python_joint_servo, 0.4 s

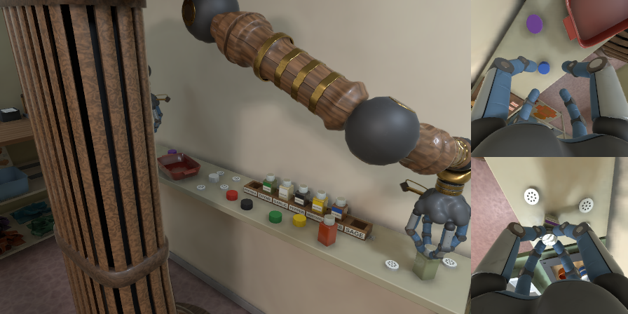R joints 102 68 -107 87 68 -73 54, 422 -743 958, 0 0 -100, 47 -88 0, 27, tips 0 -24 179, 24 0 179, 0 23 179, -23 0 179. L joints -75 -55 81 115 54 -97 100, 441 558 1036, 1 0 -100, 0 -100 0, 75, tips 0 47 179, 47 0 179, 0 -47 179, -47 0 179. Torso joints 575. Base. Camera -485 -783 1531, 71 59 -39, 64 -77 1
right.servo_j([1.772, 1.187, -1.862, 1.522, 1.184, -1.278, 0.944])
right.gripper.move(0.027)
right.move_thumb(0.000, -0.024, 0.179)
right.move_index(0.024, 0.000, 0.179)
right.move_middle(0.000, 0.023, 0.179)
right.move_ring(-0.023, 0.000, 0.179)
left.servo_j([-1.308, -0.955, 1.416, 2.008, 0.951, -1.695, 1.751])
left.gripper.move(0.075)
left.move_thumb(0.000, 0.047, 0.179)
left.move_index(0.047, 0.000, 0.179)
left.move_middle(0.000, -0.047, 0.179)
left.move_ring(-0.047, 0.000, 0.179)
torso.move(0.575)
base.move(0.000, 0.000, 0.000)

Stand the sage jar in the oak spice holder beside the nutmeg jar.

right.servo_j([1.773, 1.249, -1.860, 1.615, 1.223, -1.309, 0.848])
right.gripper.move(0.012)
right.move_thumb(0.000, -0.015, 0.174)
right.move_index(0.010, 0.000, 0.172)
right.move_middle(0.000, 0.009, 0.172)
right.move_ring(-0.012, 0.000, 0.172)
